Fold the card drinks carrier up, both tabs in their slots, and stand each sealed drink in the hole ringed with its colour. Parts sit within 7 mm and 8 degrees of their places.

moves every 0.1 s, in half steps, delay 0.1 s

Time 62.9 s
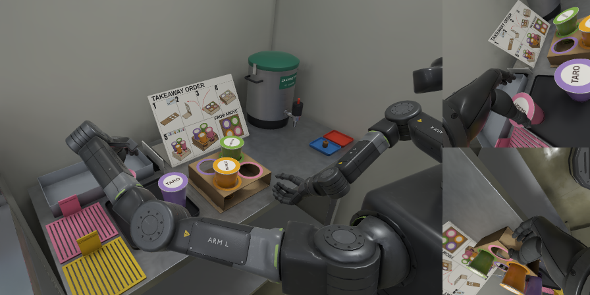C534 R549671449427508567513599503026t515527624i521568625m504567626r488568621l473570609e638610448 L423643434503599514486514402096t515512623i521394624m504394626r487393622l472395602e470615350

L489518496499498504500
hold
hold
hold
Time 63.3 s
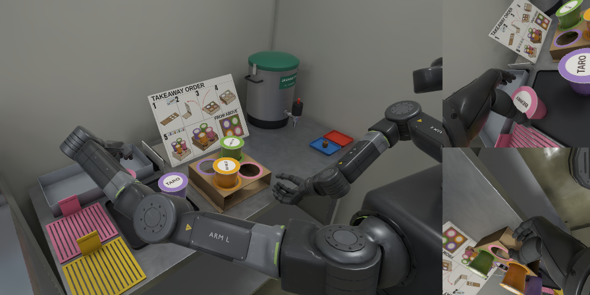C534 R549671449427508567513599503026t515527624i521568625m504567626r488568621l473570609e638610448 L420646434501599514486514402096t515512623i521394624m504394626r487393622l472395602e471613353

L504512499500500500500
L504526499
L504542499
L502546500
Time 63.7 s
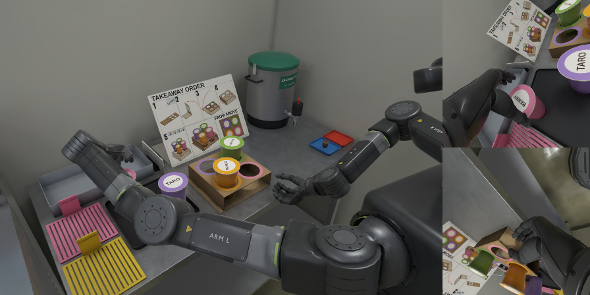C534 R549671449427508567513599503026t515527624i521568625m504567626r488568621l473570609e638610448 L421650434502599514487514402096t515512623i521394624m504394626r487393622l472395602e471614353

L504542497
L504528499
L504514497500500500500
hold
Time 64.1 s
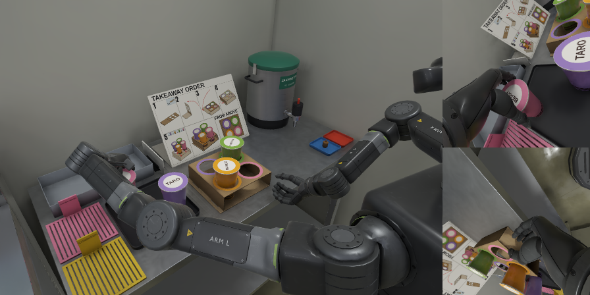C534 R549671449427508567513599503026t515527624i521568625m504567626r488568621l473570609e638610448 L420658434502599514487514402096t515513623i521394624m504394626r487393622l472395602e471618353

L504498499
hold
hold
Lt499506498i500498499m500513501r500509501
Lm500518501r500518503
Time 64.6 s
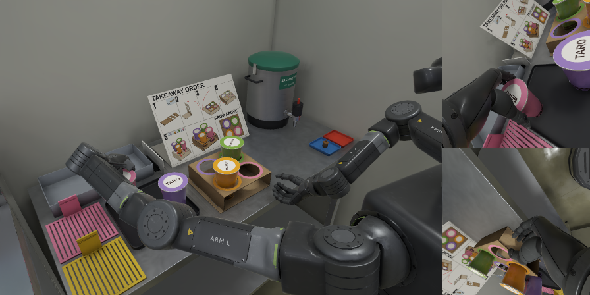C534 R549671449427508567513599503026t515527624i521568625m504567626r488568621l473570609e638610448 L420658434502599514487514402096t515513623i521394624m504394626r487393622l472395602e472618354

Lm499516501r497518503
Lt501493502i500495498m498511502r497518501
Lt503483504m500498499r498517500
Lt504475505i500496498m501501498r500517499
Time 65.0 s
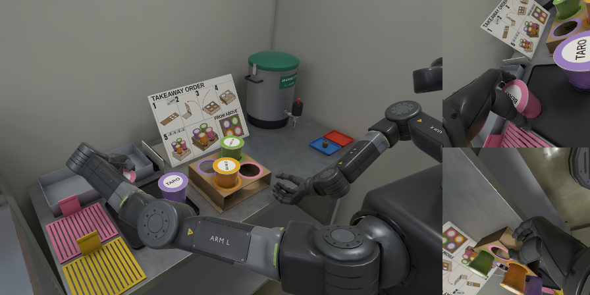C534 R549671449427508567513599503026t515527624i521568625m504567626r488568621l473570609e638610448 L421658434502599514486514402096t515518621i521394624m503410627r485412625l472396602e472618354

Lt503468507i500499500m502515498r500518498
Lt498472506m501518499
Lt493481503m501519499r502517498
Lt490483502
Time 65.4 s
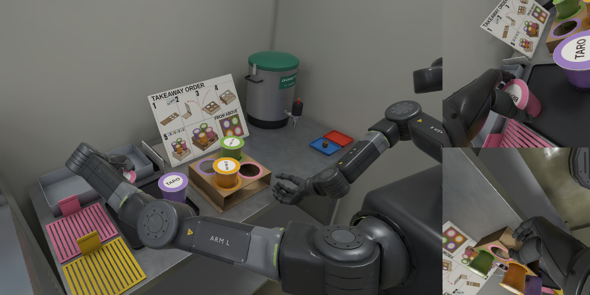C534 R549671449427508567513599503026t515527624i521568625m504567626r488568621l473570609e638610448 L420658433502599513487513402091t523506625i521392623m503409627r482416624l470396602e472618354

Lt489481502m502516498r503514499
hold
hold
L504492497
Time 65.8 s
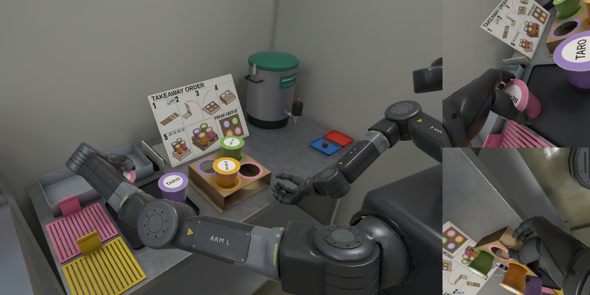C534 R549671449427508567513599503026t515527624i521568625m504567626r488568621l473570609e638610448 L421658434502599514487514402092t517507624i521391623m503411627r483416624l470396602e472618354

L504486497
L504470497
L504450497
L504422499
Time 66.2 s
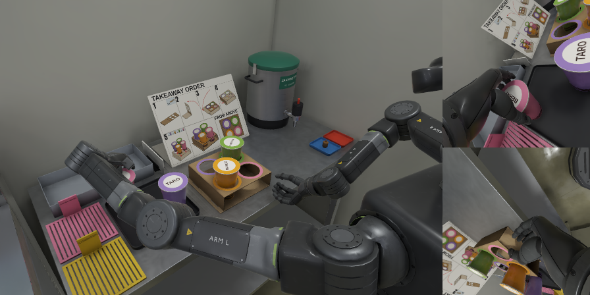C534 R549671449427508567513599503026t515527624i521568625m504567626r488568621l473570609e638610448 L420656434502599513487514402092t516508624i521391623m504411627r483416624l470396602e471618354

L506398499
L510380500
L516378501
L534390508e498456500
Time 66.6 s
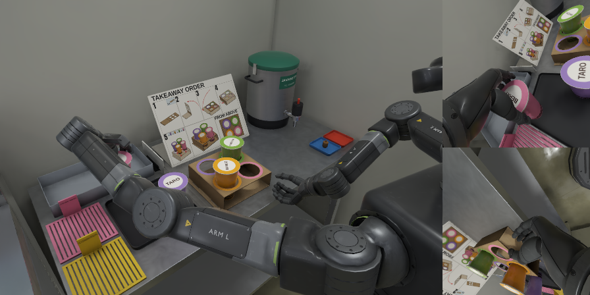C534 R549671449427508567513599503026t515527624i521568625m504567626r488568621l473570609e638610448 L421637434502599514487514402092t516508624i521391623m504411627r483416624l470396602e471610354

L554404514502500500500e494478489
L579430520e490508479
L599450526e492522479
L613474530e493528483
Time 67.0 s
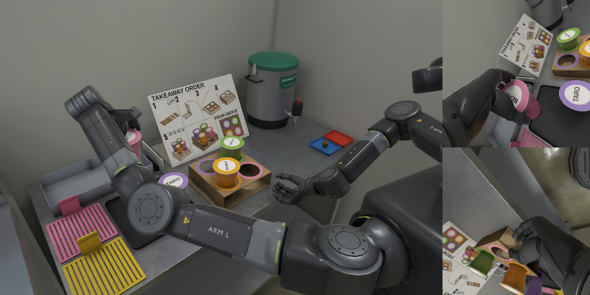C534 R549671449427508567513599503026t515527624i521568625m504567626r488568621l473570609e638610448 L432620437502599514487514402092t516508624i521391623m504411627r483416624l470396602e469605352

L616484531
L616490531
L616490531500502498500
L616490531
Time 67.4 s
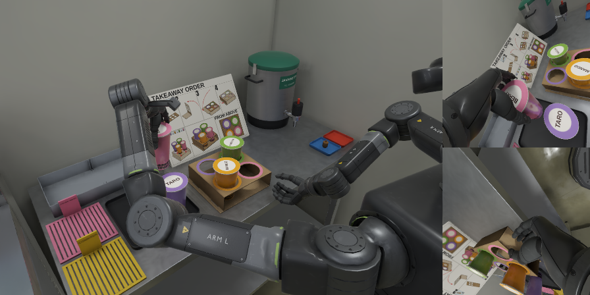C534 R549671449427508567513599503026t515527624i521568625m504567626r488568621l473570609e638610448 L455618444502599514487514402092t516508624i521391623m504411627r483416624l470396602e469611349

L616490533
L618490533502500500500
L616490533
L616490531
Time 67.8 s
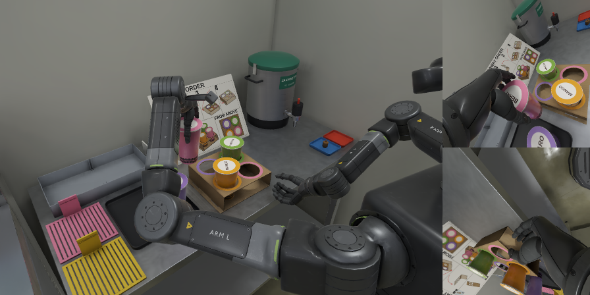C534 R549671449427508567513599503026t515527624i521568625m504567626r488568621l473570609e638610448 L477617450503599514487515402092t516508624i521391623m504411627r483416624l470396602e471614354

L616490531500500498500e522496543
L616490531e525494546
L616490533e530494551
L616492531e535496555
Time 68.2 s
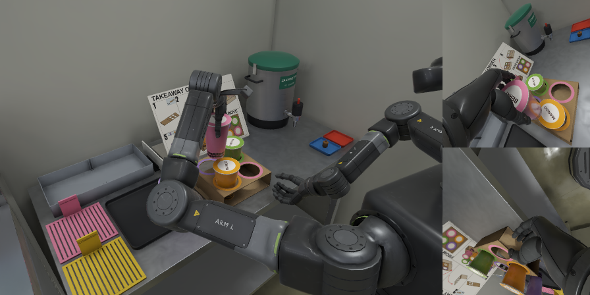C534 R549671449427508567513599503026t515527624i521568625m504567626r488568621l473570609e638610448 L500617457504599514487515402092t516508624i521391623m504411627r483416624l470396602e475614362

L609490530e539494554
L600498526e537498548
L581508521502500500500e531504537
L556532514e520520519
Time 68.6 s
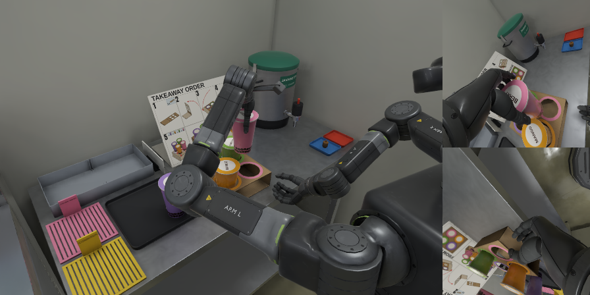C534 R549671449427508567513599503026t515527624i521568625m504567626r488568621l473570609e638610448 L521617463504599514487515402092t516508624i521391623m504411627r483416624l470396602e482613373

L532556506e509534502
L513576502e500546488
L502580498e497548482
L501568496e497540482
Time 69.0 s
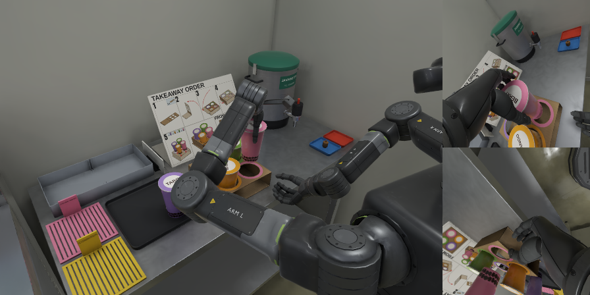C534 R549671449427508567513599503026t515527624i521568625m504567626r488568621l473570609e638610448 L527629465504599515487515402092t516508624i521391623m504411627r483416624l470396602e485619374

L504548497e498528488
L502520500
L502506498
hold
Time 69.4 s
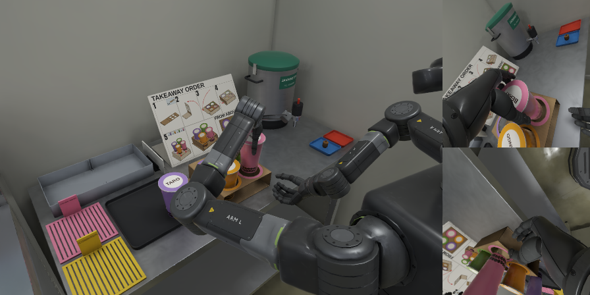C534 R549671449427508567513599503026t515527624i521568625m504567626r488568621l473570609e638610448 L527639465504599515487515402092t516508624i521391623m504411627r483416624l470396602e484625372

hold
hold
L500514502498500502500
L499536506
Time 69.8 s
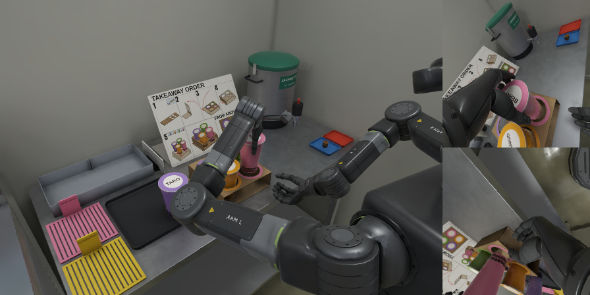C534 R549671449427508567513599503026t515527624i521568625m504567626r488568621l473570609e638610448 L527639465504599515487515402092t516508624i521391623m504411627r483416624l470396602e484625371

L499562504498500502500
L500570502
L502562498
L502542498
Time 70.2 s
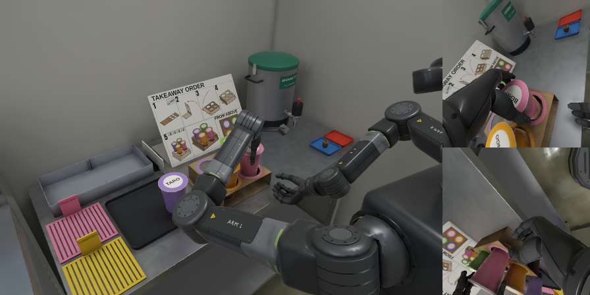C534 R549671449427508567513599503026t515527624i521568625m504567626r488568621l473570609e638610448 L526652466503599514487514402092t516508624i521391623m504411627r483416624l470396602e485631370

L502524498
L502516498
L502506498
hold
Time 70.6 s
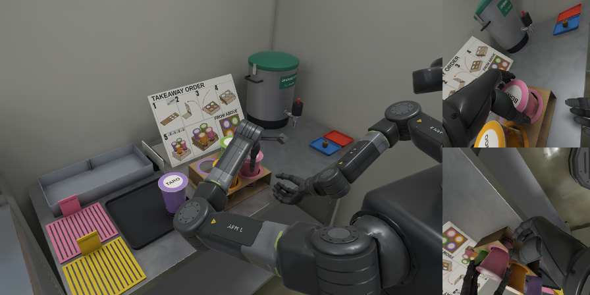C534 R549671449427508567513599503026t515527624i521568625m504567626r488568621l473570609e638610448 L526658466503599514487515402092t516508624i521391623m504411627r483416624l470396602e486635368

L502498498
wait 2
L502500498t497491502m500508499r501507500l501500500
L502498498t501500500m500501500r500501500l501500500
Lt500501500i500499500m500499500r500499500l500499500
L501498496t500501500i500498499m500498500r500499500
L503496493i500497499m500498500r500498500
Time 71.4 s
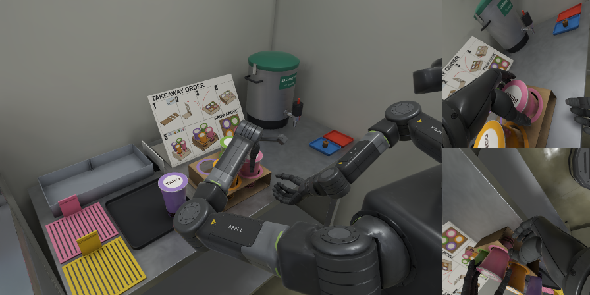C534 R549671449427508567513599503026t515527624i521568625m504567626r488568621l473570609e638610448 L526658466503599514487514402095t517510623i521390623m503410627r483414624l470396603e486635368

L503494493t500501500m500498500r500498500
L501478496t499502499i500499499m501488499r501488499l501499499
L499456496i500503501m501482498r501481498l502499499
L491426494t499500500i500504502m501487498r502479497
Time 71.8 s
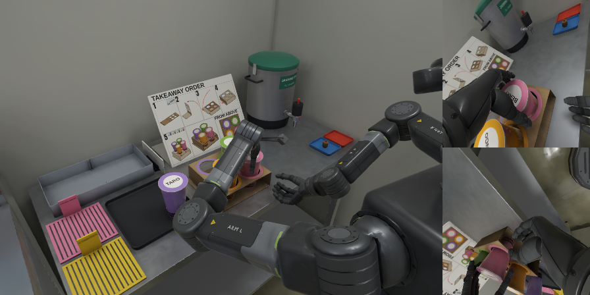C534 R549671449427508567513599503026t515527624i521568625m504567626r488568621l473570609e638610448 L526657465503599514487514402096t516513623i521389622m504405627r483409624l470397603e485634368

L479416484i500503502m500495499r502488497e482454499
L447438467i500503501m500501500r503498499
L417468450r503503500
L399494439t500499500
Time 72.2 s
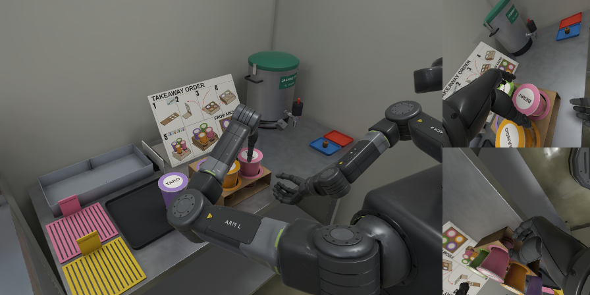C534 R549671449427508567513599503026t515527624i521568625m504567626r488568621l473570609e638610448 L522643462503599515487515402096t515513623i521394624m504392625r486390621l472399604e482627367

L399496439
L400498441i500496499
L403498441498500502500
L403496441
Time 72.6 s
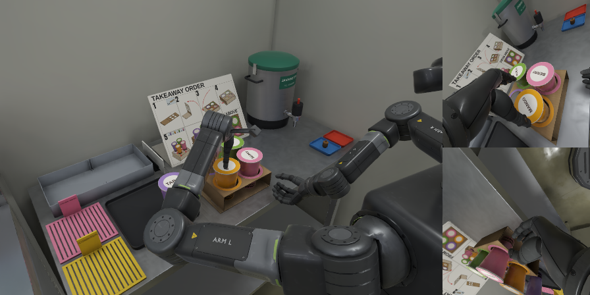C534 R549671449427508567513599503026t515527624i521568625m504567626r488568621l473570609e638610448 L501643451503599514487515402096t515512623i521398625m504393625r488393622l472399604e472627351

L402496441
L402498441
L402498441e481480432
L406498444
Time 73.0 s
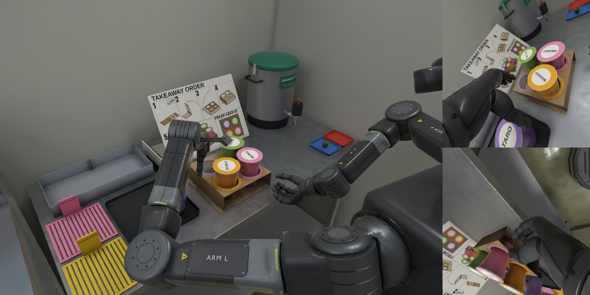C534 R549671449427508567513599503026t515527624i521568625m504567626r488568621l473570609e638610448 L481643439502599514487514402096t515512623i521394624m504393625r488393622l472399604e467625336

L417500450
L445512466
L472520483
L493518493
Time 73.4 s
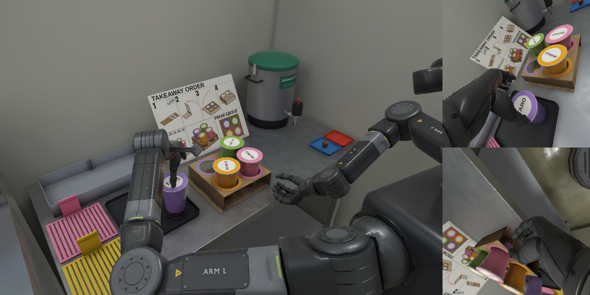C534 R549671449427508567513599503026t515527624i521568625m504567626r488568621l473570609e638610448 L464643429502599514487514402096t515512623i521394624m504393625r488393622l472399604e465622326

L500506498
hold
hold
hold
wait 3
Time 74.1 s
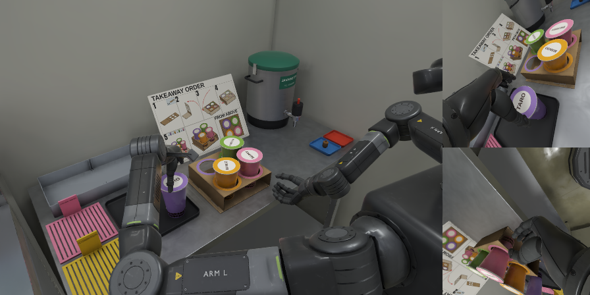C534 R549671449427508567513599503026t515527624i521568625m504567626r488568621l473570609e638610448 L463646429502599514487514402096t515512623i521394624m504393625r488393622l472398604e465622325

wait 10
L504510499
L504524499
L504542499
L502546500
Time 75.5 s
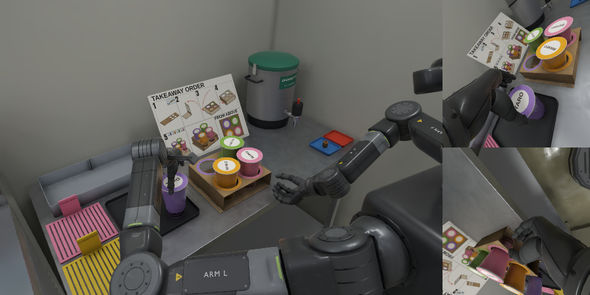C534 R549671449427508567513599503026t515527624i521568625m504567626r488568621l473570609e638610448 L463650429502599514487514402096t515512623i521394624m504393625r488393622l472398603e466623324

L502542498
L502530498500502502500
hold
hold
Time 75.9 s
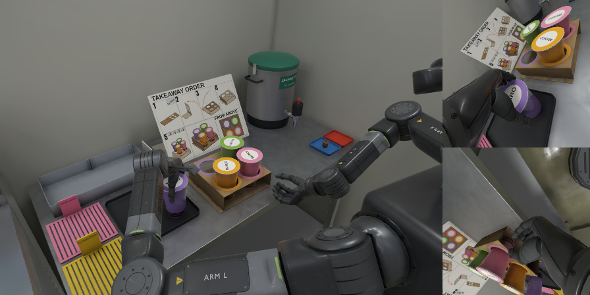C534 R549671449427508567513599503026t515527624i521568625m504567626r488568621l473570609e638610448 L463658429502599514486514402096t515512623i521394624m504393625r488393622l472398603e466626323

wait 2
L502498500
Lt503483502i500497499m500511500r500507501
Lt504471503m499518501r499518503
Lt504462502m499517501r497518503
Lt500498500m498510503r496518501
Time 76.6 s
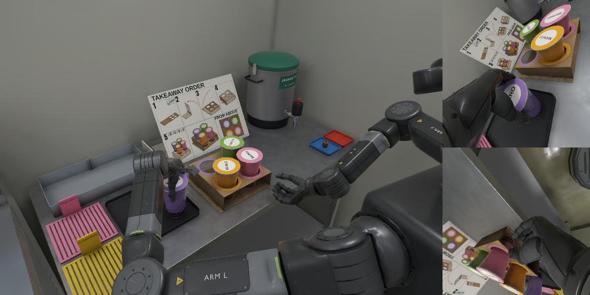C534 R549671449427508567513599503026t515527624i521568625m504567626r488568621l473570609e638610448 L463658429502599514486514402087t517499625i521392623m504403626r488400623l472397603e466626323

Lt500487499i501500500m497508504r495518500
Lt500477499m497508504r496519500
Lt500475500m499510503r497518499
Lt498480500m501513501r500518499
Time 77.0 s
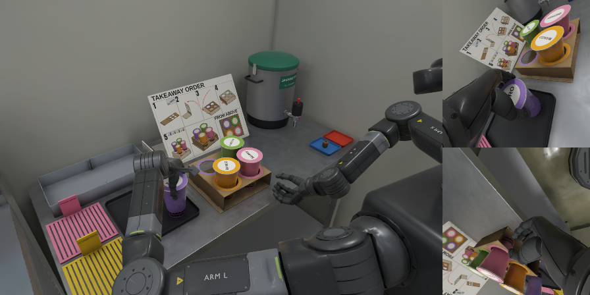C534 R549671449427508567513599503026t515527624i521568625m504567626r488568621l473570609e638610448 L463658429502599514486514402082t522495625i522392623m500405629r481410624l470398604e466626323

Lt494483500m502515501
Lt493484500r502516500
Lt492483500m503513501
hold
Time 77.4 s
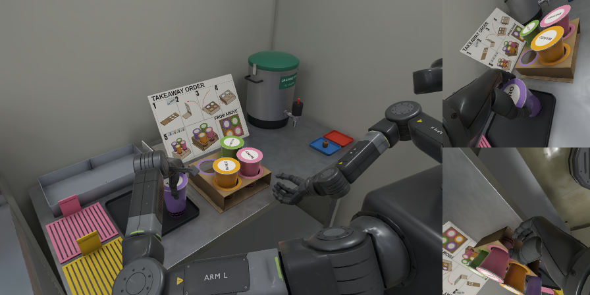C534 R549671449427508567513599503026t515527624i521568625m504567626r488568621l473570609e638610448 L463658429502599514486514402080t524494625i522392623m499406630r479412623l468398604e466626323

hold
L502494500
L502488500
L504474499
